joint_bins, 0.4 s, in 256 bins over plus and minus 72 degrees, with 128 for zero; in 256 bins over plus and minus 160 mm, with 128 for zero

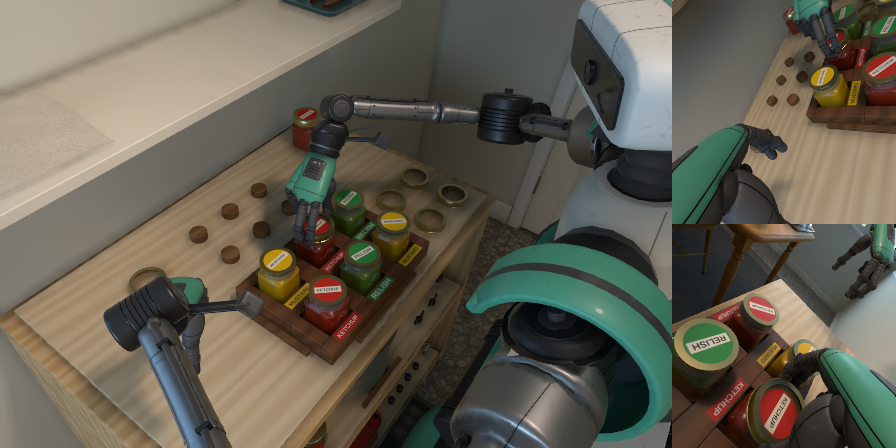R joints 74 26 -67 80 97 -76 -55, 509 1 127, 0 1 -100, -20 98 1, 67, tips 15 7 124, 24 88 125, 6 89 125, -10 43 56, -22 42 51. L joints 79 89 -71 110 107 -56 -30, 463 339 189, 0 0 -100, -71 71 0, 90, tips 15 6 124, 24 -99 126, 6 -99 126, -10 -40 66, -22 -39 59. Torso joints 229. Base. Camera 76 574 812, 41 -60 -69, -81 -59 4

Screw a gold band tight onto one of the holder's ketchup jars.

125 143 122 162 84 153 219 137 128 128 128 128 128 128 128 128 128 128 128 128 128 128 128 128 128 128 128 128 128 128 238 128 128 128 128 128 128 128 128 128 128 128 128 128 128 128 129 128 128 128
